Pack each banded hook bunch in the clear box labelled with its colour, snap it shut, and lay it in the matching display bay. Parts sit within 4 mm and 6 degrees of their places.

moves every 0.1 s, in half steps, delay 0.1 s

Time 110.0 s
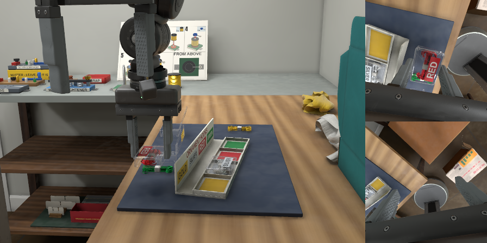C516 R479522363500600500436500423110e410490391 L485567430500600500401500511050e504466477

L535478531500424500500
L535494531500422500500
L535500531500422500500
L535500531502422500500
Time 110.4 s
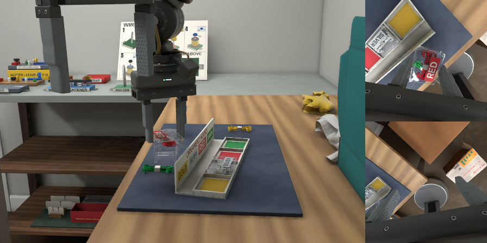C516 R479522363500600500436500423110e410490391 L492563437500600500409500458050e508464486

L535502531502424500500
L535500531500422500500
L535500531500422500500e511502541
L535500531500422500500
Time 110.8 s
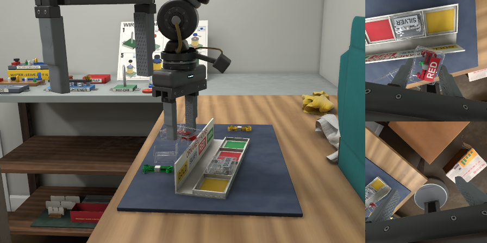C516 R479522363500600500436500423110e410490391 L500563443500600500445500416050e510466495

L535500531500422500500
L535500531500422500500
L535500531500422500500
L535500531500422500500
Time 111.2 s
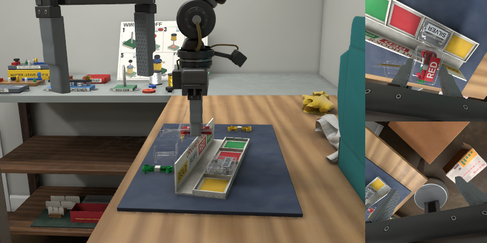C516 R479522363500600500436500423110e410490391 L507563449500600500499500400050e512467503

L535500531500422500500
L535500531500424500500
L535500529500422500500
L535500531500422500500
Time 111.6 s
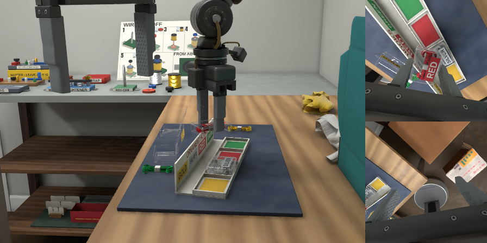C516 R479522363500600500436500423110e410490391 L515563456500600500553500415050e512469510

L533502531502422500500
L533508529502426500500
L528536524500436500500
L523560519500452498500
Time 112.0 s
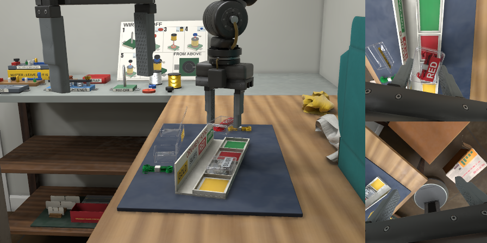C516 R479522363500600500436500423110e410490391 L522564462500600500590501455050e511471515

L510560511500472498500
L503544504
L500522500
L500508500
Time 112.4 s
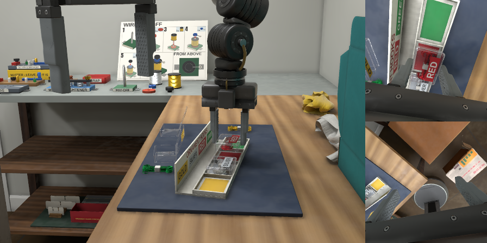C516 R479522363500600500436500423110e410490391 L524575464500600500596500472050e508476515

hold
L500500500500500500500
hold
L498504500
L498512500500498500500
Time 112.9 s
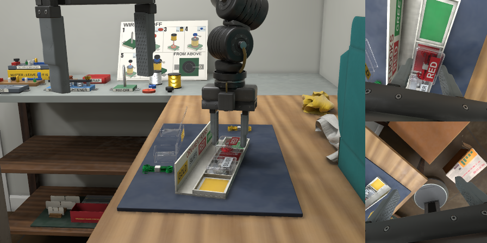C516 R479522363500600500436500423110e410490391 L524576464500600500596500472050e508477514

L498520500
L500524500e496504488
L500518500
L500508500
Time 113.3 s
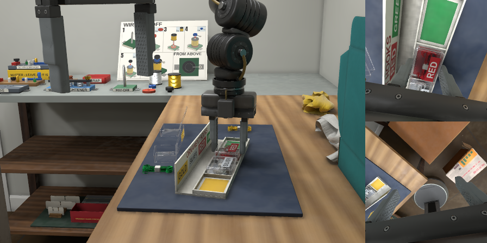C516 R479522363500600500436500423110e410490391 L524580464500600500596500473050e507478513

hold
hold
hold
L500500500500500500509
hold
